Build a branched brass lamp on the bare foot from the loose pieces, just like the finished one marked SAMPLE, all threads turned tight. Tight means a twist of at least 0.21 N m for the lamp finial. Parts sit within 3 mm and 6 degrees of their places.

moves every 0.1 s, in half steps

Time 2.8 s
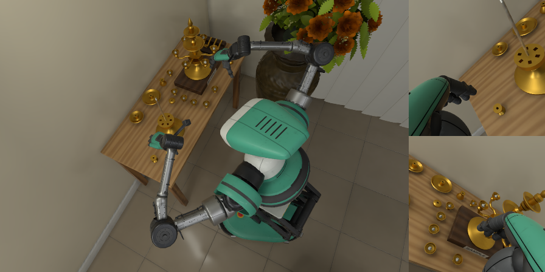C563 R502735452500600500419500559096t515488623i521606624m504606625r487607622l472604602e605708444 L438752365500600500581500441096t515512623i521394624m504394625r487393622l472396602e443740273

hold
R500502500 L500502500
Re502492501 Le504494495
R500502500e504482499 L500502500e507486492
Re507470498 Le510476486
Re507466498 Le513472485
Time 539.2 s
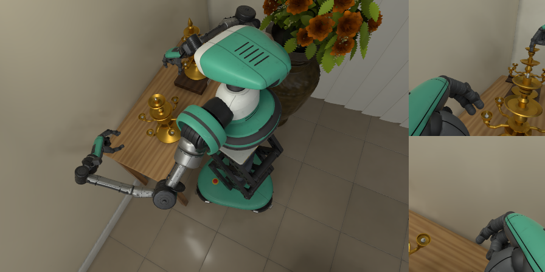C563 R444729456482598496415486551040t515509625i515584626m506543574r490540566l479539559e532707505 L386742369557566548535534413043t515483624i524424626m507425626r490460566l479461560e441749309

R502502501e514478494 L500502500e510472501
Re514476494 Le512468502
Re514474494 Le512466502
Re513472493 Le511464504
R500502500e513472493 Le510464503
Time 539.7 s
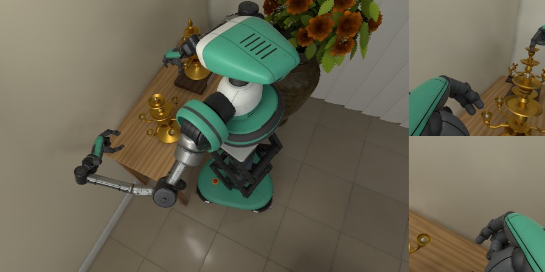C563 R444730456482598496415486551040t515509625i515584626m506543574r490540566l479539559e535700503 L386743369557566548535534413043t515483624i524424626m507425626r490460566l479461560e443741310

Re513472493 Le509464505
Re511474493 Le509464505
Re511474493 Le507462504
Re510472495 Le507462504
Re508472494 Le506462506
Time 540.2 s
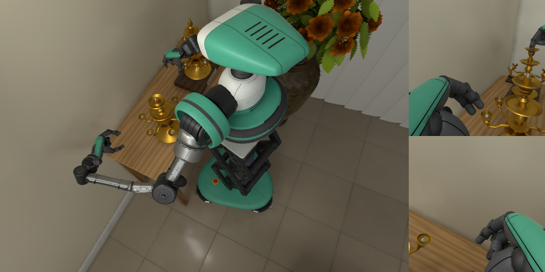C563 R444730456482598496415486551040t515509625i515584626m506543574r490540566l479539559e538693502 L386743370557566548535534413043t515483624i524424626m507425626r490460566l479461560e445731311

R500500500e508472494 Le506462506
Re508472494 Le505460506
R500498500e506472494 L501500498e504460508
Re506476495 Le502466507
Re504480495 Le503472505
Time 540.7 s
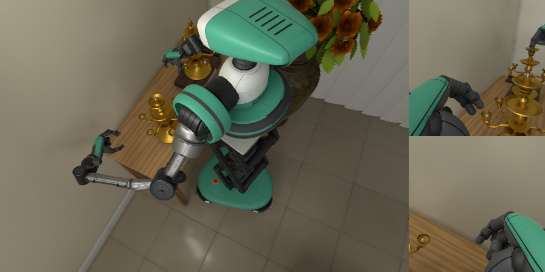C563 R444729456482598496415486551040t515509625i515584626m506543574r490540566l479539559e540686500 L386742369557566548535534413043t515483624i524424626m507425626r490460566l479461560e446722313

Re503488497 L500500500e501478504
R500498500e503488497 Le501482504
Re503492499
L500498500
hold
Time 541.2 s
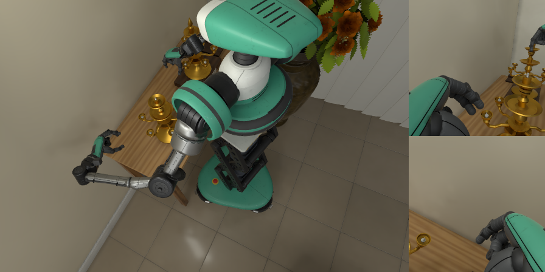C563 R444730456482598496415486551040t515509625i515584626m506543574r490540566l479539559e540684500 L386743369557566548535534413043t515483624i524424626m507425626r490460566l479461560e446718314

hold
hold
R500496500
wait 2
Ri500502500m500500501
Rt500496500i502506500m500501509
Rt500489500i505513500m499512532
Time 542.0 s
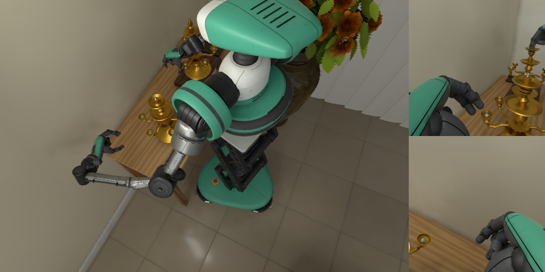C563 R444730456482598496415486551040t515509625i515585626m506543575r490540566l479539559e540684500 L386743369557566548535534413043t515483624i524424626m507425626r490460566l479461560e446718314

Rt500482499i506515500m499533546
Rt500483499i506515499m500554540
Ri505509498m501550521
Rm501533505
Rm501515499
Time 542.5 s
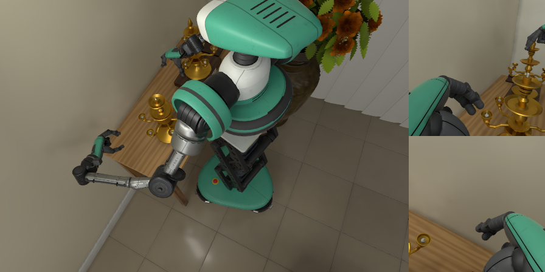C563 R444729456482598496415486551096t515489623i523602625m506601626r490540566l479539559e540684500 L386742369557566548535534413043t515483624i524424626m507425626r490460566l479461560e446718314

hold
hold
hold
hold
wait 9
Re506522494
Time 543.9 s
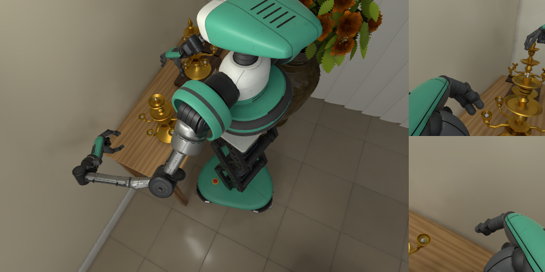C563 R444729456482598496415486551096t515488623i524601626m506607625r490540566l479539559e540684500 L386742369557566548535534413043t515483624i524424626m507425626r490460566l479461560e446718314

Re512554483
Re515576473
R500500500e514582467
Re514582460
Re513582452
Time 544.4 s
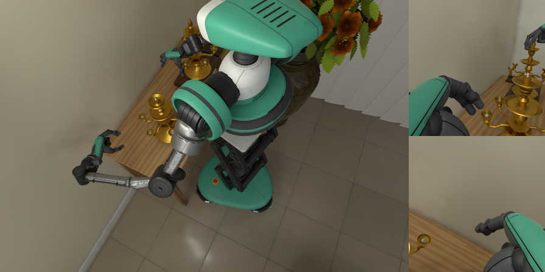C563 R444729456482598496415486551096t515488623i524601626m506607625r490540566l479539559e543701493 L386742369557566548535534413043t515483624i524424626m507425626r490460566l479461560e446718314

Re511580445
Re508578440
Re506576433
R502500501e505572424
Re501568416
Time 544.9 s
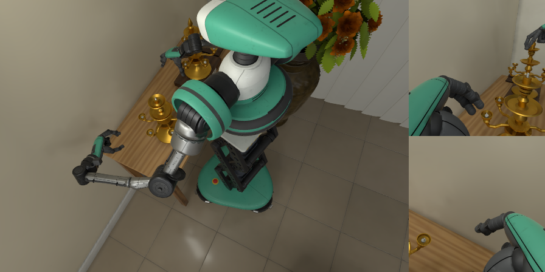C563 R444729456482598496415486551096t515488623i524601626m506607625r490540566l479539559e545720477 L386742369557566548535534413043t515483624i524424626m507425626r490460566l479461560e446718314

Re499560410
Re494556404
Re492546397
R500500500500502500500e488540391
Re487526406
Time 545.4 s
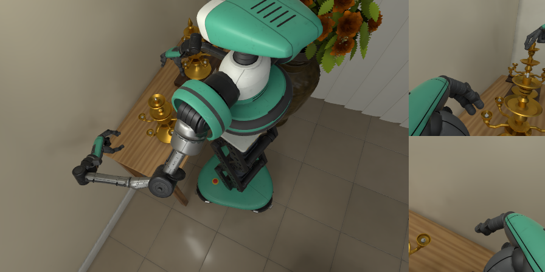C563 R444729456482598496415486551096t515488623i524601626m506607625r490540566l479539559e544733453 L386742369557566548535534413043t515483624i524424626m507425626r490460566l479461560e446718314

hold
hold
hold
hold
hold
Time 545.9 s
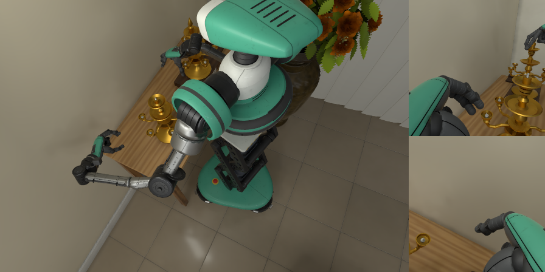C563 R444729456482598496415486551096t515488623i524601626m506607625r490540566l479539559e543734446 L386742370557566548535533413043t515483624i524424626m507425626r490460566l479461560e446718314

R500500500
hold
hold
hold
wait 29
R519506520497508497500t500505501i500502499m500498500e517500520
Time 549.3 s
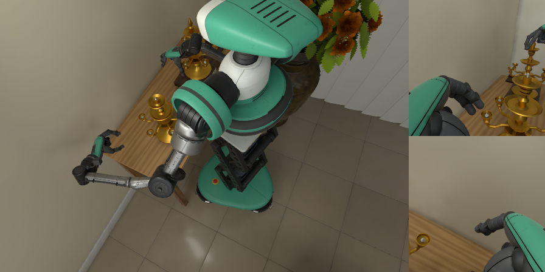C563 R444729456482598496415486551096t515488623i524601626m506607625r490540566l479539559e543734446 L386742369557566548535534413043t515483624i524424626m507425626r490460566l479461560e446718314

R539514542493516496500t500511502i500496500m500492501e536494547
R560520563488524492500t500516501i500491499m500487500e551492553
R571522574486530491500t500513500m500487500e553496531
R578526581486534491500t500510500i500496498m500488500e556500509
R580530579486534490500t500510500i500495499m500488500
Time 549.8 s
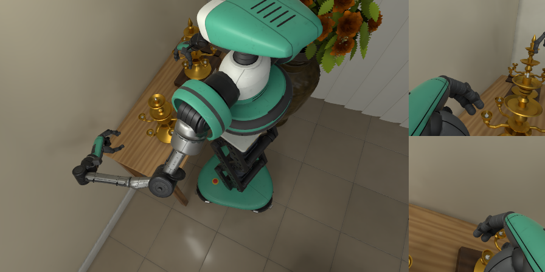C563 R458734471486598490428496569071t515506624i523592625m506592625r490540566l479539559e555734454 L386742370557566548535534413043t515483624i524424626m507425626r490460566l479461560e446718314

R582530580488534490500t500507500i500489500m500488500
R584530580490536493500t500505500i500489500m500495500
R586530581491536495500t500503500i500495500m500496500
R586528579493534496500t500501500m500499500
R586528579495532496500t500506499i500498500m500496499r500500499l500500499
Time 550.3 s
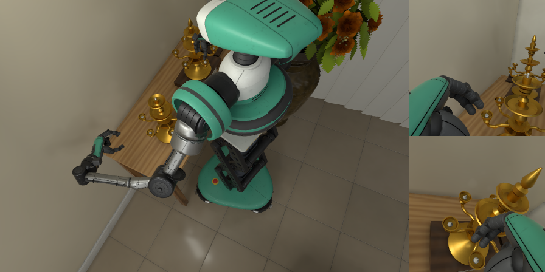C563 R479741491487598485452507587053t515513625i523581625m506581625r490540566l479539559e569733452 L386742369557566548535534413043t515483624i524424626m507425626r490460566l479461560e446718314

R585528578497532497500t500499500i500499500m500499500r500500501l501500500
R584530580499532497500t500506500i500496500m500497500r500500499l500500499
R584530580501530498500t500498500i500499500m500501501r500500501l500500501
R582532580503528499500
R580536581503526497500
